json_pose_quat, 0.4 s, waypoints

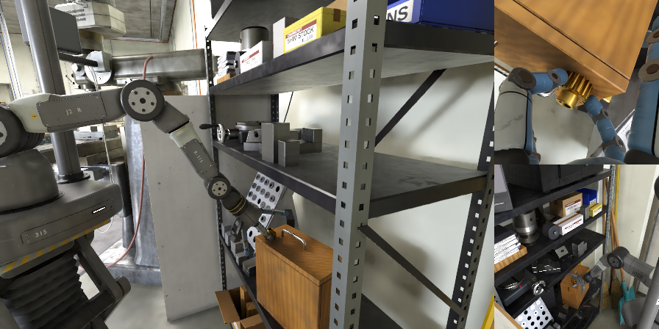R 448 384 782, 47 42 -77, -67 74 0, 28, tips 0 -21 122, 85 0 118, 0 20 122, -85 0 117. Camera 670 -235 1157, -40 89 -23, 91 41 -3
{"arm": {"position": [0.448, 0.384, 0.782], "rotation": [0.314, -0.338, 0.879, 0.120], "gripper": 0.028, "thumb": [0.000, -0.021, 0.122], "index": [0.085, 0.000, 0.118], "middle": [0.000, 0.020, 0.122], "ring": [-0.085, 0.000, 0.117]}}

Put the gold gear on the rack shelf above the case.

{"arm": {"position": [0.429, 0.275, 0.865], "rotation": [0.230, -0.299, 0.924, 0.067], "gripper": 0.013, "thumb": [0.000, -0.010, 0.117], "middle": [0.000, 0.004, 0.115], "ring": [-0.085, 0.000, 0.118]}}
